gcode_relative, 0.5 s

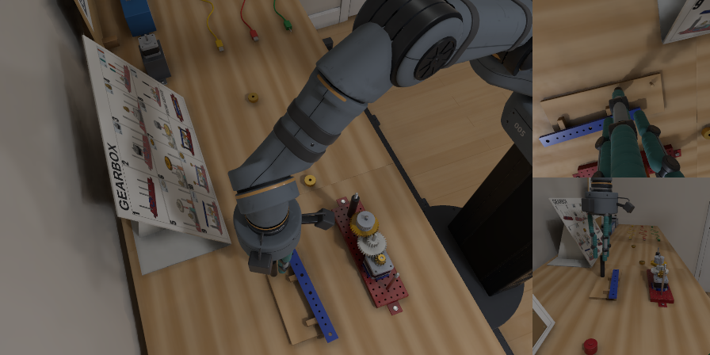R 607 -6 91, 0 0 -100, 51 -86 0, 32. Base. Camera 666 251 868, -12 -48 -87, -95 32 -5

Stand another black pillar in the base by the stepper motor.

G91 G1 X0.0 Y0.1 Z-8.0
